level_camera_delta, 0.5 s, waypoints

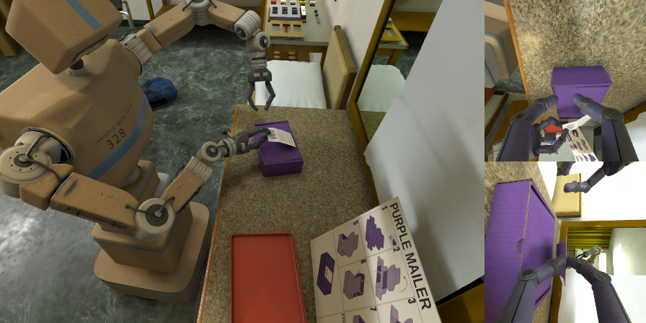R 86 658 712, 82 16 55, 17 -99 3, 0, tips 0 -6 145, 0 7 146. L 73 659 873, 7 87 -49, 99 0 15, 22, tips 0 20 146, 0 -19 146. Base. Camera 785, 0 75 66, 100 0 0

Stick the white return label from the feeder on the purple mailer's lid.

R501502496500500500500t500507496i500489495 L500500499500500500501t500500500i500500500 B500500500
